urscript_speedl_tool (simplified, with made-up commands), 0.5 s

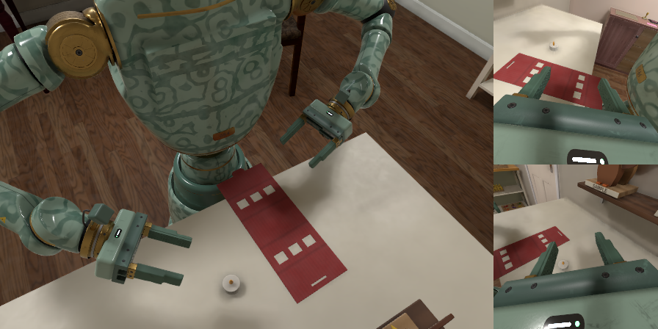R -114 582 241, 94 30 -14, -6 -27 -96, 66. L 120 652 535, -71 33 -62, -65 3 76, 84. Base. Camera 1594, 0 80 60, 100 0 0

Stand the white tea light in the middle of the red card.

right: speedl(in_tool([-0.176, -0.084, 0.110, 0.45, -0.32, 0.15]), a=5)
right: rq_move(101)
left: speedl(in_tool([-0.135, 0.126, 0.128, -0.23, -0.45, 0.06]), a=5)
left: rq_move(60)
set_base([0.000, 0.000, 0.000])
